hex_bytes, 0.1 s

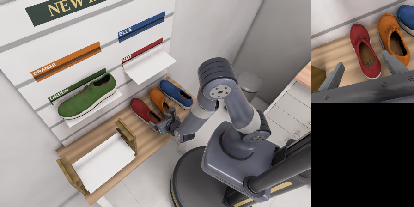R 50 875 528, -46 60 66, 82 -1 57, 86. Base. Camera 1006, 3 81 58, 100 -4 0

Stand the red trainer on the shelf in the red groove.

8277F98998077FB80A38C800800800
